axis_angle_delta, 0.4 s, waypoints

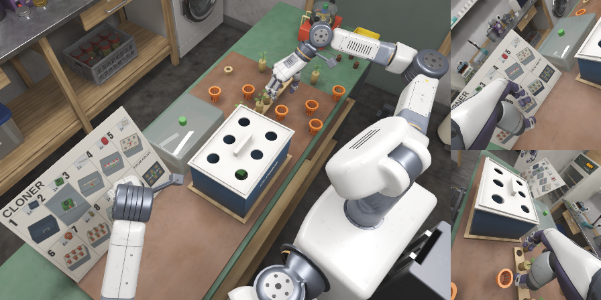R 485 -311 173, 1 3 -100, 36 93 3, 57, tips 15 12 124, 24 85 126, 6 84 125, -10 41 66, -21 39 60. L 469 289 218, -2 1 -100, -97 24 3, 28, tips 15 -25 125, 23 -69 125, 7 -68 125, -10 -40 66, -21 -39 59. Base. Camera 37 406 1022, 41 -40 -82, -71 -71 -1

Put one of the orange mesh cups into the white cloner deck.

right position: 0.8 -2.4 -7.4; rotation: -0.86 0.17 0.48 2.1; gripper: 5.9; thumb: 0.0 -0.2 0.0; index: 0.0 -0.1 0.0; middle: 0.0 0.1 0.0; ring: 0.0 0.0 0.0; little: 0.0 0.0 0.1
left position: 0.0 0.0 0.0; gripper: 2.8; thumb: 0.0 0.0 0.0; index: 0.0 0.0 0.0; middle: 0.0 -0.1 0.0; ring: 0.0 0.0 0.0; little: 0.0 0.0 0.0
base: 0.0 0.0 0.0
